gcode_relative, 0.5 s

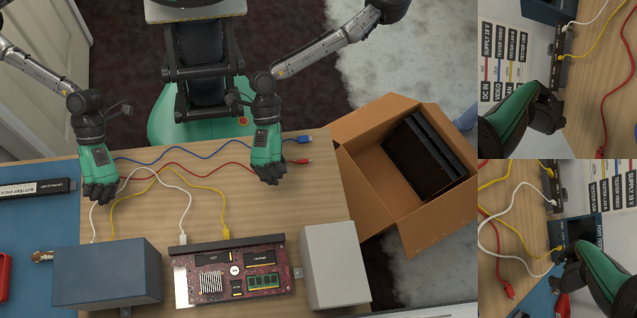R 558 -273 86, 35 -47 -81, 84 54 5, 14, tips 15 26 124, 15 67 125, 7 44 74, -10 40 66, -21 39 60. L 561 149 89, 37 47 -80, -84 54 -7, 14, tips 14 -27 124, 15 -67 125, 6 -43 74, -10 -40 66, -22 -39 60. Base. Camera 883 12 1004, -37 5 -93, 13 99 0

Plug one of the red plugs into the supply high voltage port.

T1 G91 G1 X-35.5 Y-5.8 Z-10.8 A-0.1 B-0.5 C-20.0 S14.1
T2 G91 G1 X-34.3 Y44.8 Z-12.3 A0.1 B0.2 C19.8 S13.5
